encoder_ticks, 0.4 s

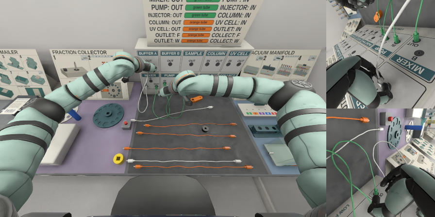R joints 81 44 -74 105 65 -62 -4, 548 -24 989, 71 -19 -68, 0 97 -26, 13, tips 15 21 91, 14 57 91, 5 36 62. L joints 68 42 -49 91 57 -50 -44, 666 74 1077, 94 10 -33, -1 97 26, 3, tips 17 -27 91, 16 -48 92, 5 -38 53. Torso joints 269. Base. Head 0 46. Camera 124 0 1390, 62 0 -78, 0 -100 0
2969,2553,1205,3245,2793,1345,2005,13,15,21,91,14,57,91,5,36,62,2826,2529,1490,3087,2693,1475,1542,3,17,-27,91,16,-48,92,5,-38,53,269,0,0,2048,2049,2571

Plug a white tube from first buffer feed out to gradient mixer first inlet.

2969,2551,1204,3239,2794,1348,2000,13,15,21,90,14,57,91,5,36,62,2836,2526,1483,3061,2712,1491,1513,0,18,-53,73,21,-26,73,5,-37,53,270,0,0,2048,2049,2571
